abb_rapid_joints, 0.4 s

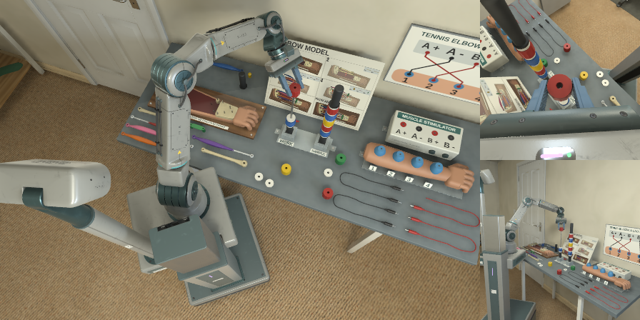R joints 25 31 -40 85 -22 80 -73, 243 -473 346, -65 -19 -74, -28 96 0, 39. Torso joints 505. Base. Camera -359 -167 1324, 39 -5 -92, -30 -95 -8
MoveAbsJ [25.3,30.8,-40.4,85.1,-22.5,80.0,-73.4], vmax, fine, tool0;
g_MoveTo 39.0;
Set_torso [505.4];
Set_base [0.0,0.0,0.0];

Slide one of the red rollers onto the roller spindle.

MoveAbsJ [23.7,35.1,-41.5,89.4,-21.9,74.6,-69.8], vmax, fine, tool0;
g_MoveTo 29.1;
Set_base [-0.3,0.0,0.0];
